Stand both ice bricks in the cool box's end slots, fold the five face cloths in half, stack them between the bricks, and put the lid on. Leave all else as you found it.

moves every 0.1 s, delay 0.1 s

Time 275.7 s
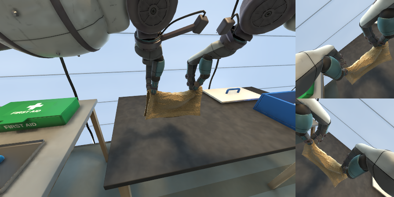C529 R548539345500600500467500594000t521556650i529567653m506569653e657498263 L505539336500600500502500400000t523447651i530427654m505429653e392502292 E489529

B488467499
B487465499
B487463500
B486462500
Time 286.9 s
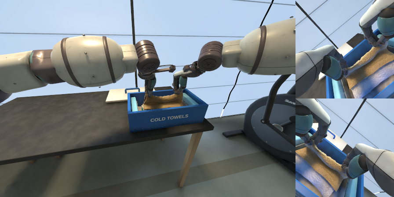C529 R545564385498599511469489594000t520556649i529567653m506569653e644497282 L503564377498599511501511401000t523447651i531427654m505429653e396521300 E489529

R498513509505500501500 L498513510505500501500e500505501
R498513509505499501500 L498513510505500501500e499507501
R498513509505500501500 L498514509504500501500e499507501
R498513510504500501500 L498513509504500500500
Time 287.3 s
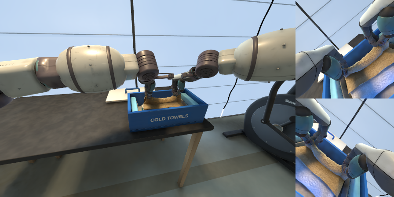C529 R544570389496598518468482593000t520556649i529567653m506569653e644500285 L502570382496598519500519402000t523447651i531428654m506429653e396524301 E489529

R498512510504500501500 L498512510504500500500
R498512509503500501500 L498513510503500501500
R499510508503500501500 L499511508503500501500
R499508506 L500507506
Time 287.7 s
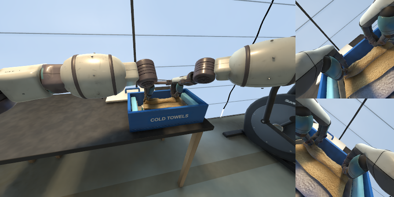C529 R543574393495597522469477592000t520556649i529567653m506569653e644502287 L501574385495597523500523403000t523447651i531427654m506429653e396526301 E489529

R500504503 L500504502
R500500501501500500500
hold
R500500500 L500499500
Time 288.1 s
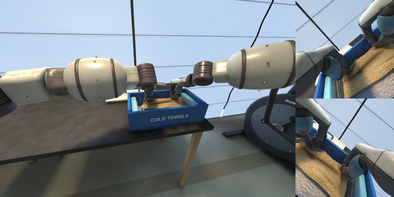C529 R543576395495597524469475592000t520556649i529567653m506569653e643503288 L501576387495597524500524403000t523447651i531427654m506429653e396528302 E489529

hold
hold
hold
R499500499 L500500500
hold
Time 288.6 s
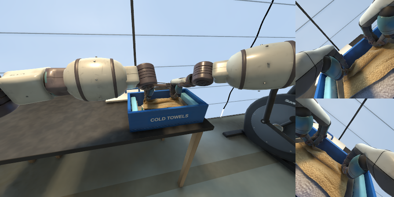C529 R543576395495597524469475592000t520556649i529567653m506569653e643503288 L501576387495597524500524403000t523447651i531427654m506429653e396528302 E489529

hold
hold
hold
hold
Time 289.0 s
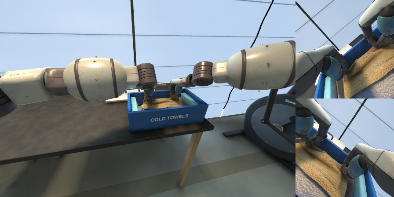C529 R543576394495597524469475592000t520556649i529567653m506569653e643503288 L501576387495597524500524403000t523447651i531427654m506429653e396528302 E489529

hold
R500497500499500500500 L500496500
R500492500 L500492500499500500500
R500486500498500499500 L500486499498500499500
R501483499498500499500 L500483498498500499500e500488498
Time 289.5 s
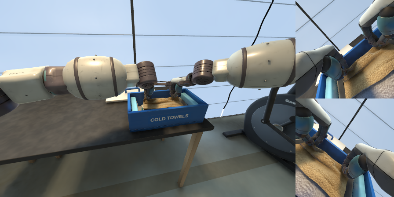C529 R543574394495597523469476592000t520556649i529567653m506569653e643502288 L501574387495597523500523403000t523447651i531427654m506429653e396527301 E489529

R501481498497500499500 L500481498497500499500
R501482497497500500500 L500481497497500500500
R500481497497500499500 L501482497497500500500
R501482496496500499500 L501482496497500499500
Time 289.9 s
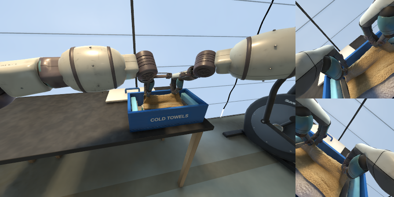C529 R543566393496598519469481593000t520556649i529567653m506569653e642497286 L501566386496598519500519402000t523447651i531428654m506429653e397522301 E489529

R501482495496500499500 L501483495496500499500
R501483494496500499500 L500483494495500499500e502488499
R501483493496500499500 L502483492495500499500
R502484491495500499500 L502483491496500499500
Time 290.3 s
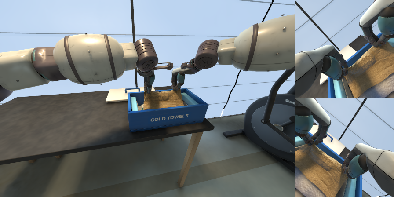C529 R544559391497599514468485594000t520556649i529567653m506569653e641494285 L501559383497599514501514401000t523447651i531428654m506429653e397519300 E489529

R502485490495500499500 L502485490496500500500
R502485490496500499500 L501486490496500500500
R502486489496500499500 L502486489496500499500
R503487488496501499500 L502486488496500499500
